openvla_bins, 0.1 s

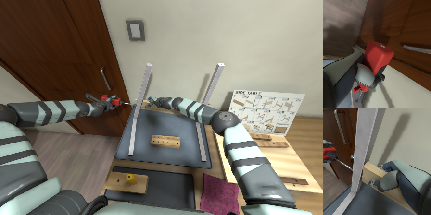R -105 -17 737, -73 48 48, -7 -76 65, 10, tips 12 27 105, 19 49 105, 5 50 105, -10 52 102. L -311 -65 723, 33 -70 63, 29 -56 -78, 14, tips 11 -24 101, 20 -51 105, 3 -48 103, -11 -55 99. Base. Head 6 48. Camera 701, 0 -67 -74

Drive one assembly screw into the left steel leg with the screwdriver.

128 128 128 128 128 128 0 128 128 128 128 128 128 128 128 128 128 128 128 128 129 126 129 125 127 0 128 128 128 128 128 128 128 128 128 128 128 128 128 128 128 128 128
